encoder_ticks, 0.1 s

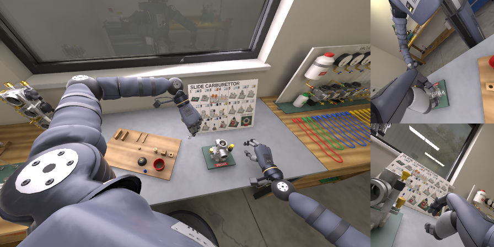R joints 47 43 -85 99 -61 -25 129, 566 -48 73, 50 51 -70, 63 34 70, 23, tips 15 28 124, 24 66 125, 6 66 126, -10 40 66, -21 39 60. L joints 83 63 -94 102 130 -69 -98, 440 210 166, 11 -20 -97, 53 84 -11, 6, tips 16 -32 124, 15 -62 126, 6 -45 65, -10 -42 58, -22 -41 52. Torso joints 722. Base. Head 32 48. Camera 116 42 631, 56 36 -74, 54 -84 0
2578,2541,1075,3171,1355,1769,3516,23,15,28,124,24,66,125,6,66,126,-10,40,66,-21,39,60,2995,2760,975,3207,3523,1267,931,6,16,-32,124,15,-62,126,6,-45,65,-10,-42,58,-22,-41,52,722,0,0,2048,2417,2594

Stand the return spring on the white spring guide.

2577,2541,1075,3170,1353,1769,3517,23,14,28,124,23,66,125,5,66,126,-10,40,66,-22,39,60,2996,2755,982,3249,3527,1351,876,0,17,-39,122,16,-54,124,6,-45,65,-10,-43,58,-21,-41,53,722,0,0,2048,2417,2594
